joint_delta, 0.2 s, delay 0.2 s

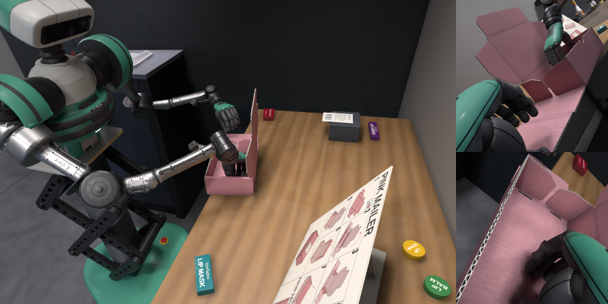R joints 55 9 -49 68 64 -75 -49, 522 48 19, 0 -5 -100, 5 100 -5, 32, tips 15 23 124, 21 70 125, 4 70 125, -12 71 122, -27 72 109. L joints -4 28 28 92 103 -77 -81, 427 349 34, 38 -49 -79, -50 61 -61, 41, tips 15 -19 124, 21 -75 125, 4 -75 125, -13 -76 122, -27 -78 109. Torso joints 256. Base. Camera 752 -673 649, -26 78 -57, 96 25 -9

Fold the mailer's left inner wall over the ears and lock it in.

R498494487477486506495508t500501500i501516502m500500500r500499500l500500500 L534479463452486514455501t500500500i500500500m500500500r500500500l500501499 T499 B500500500
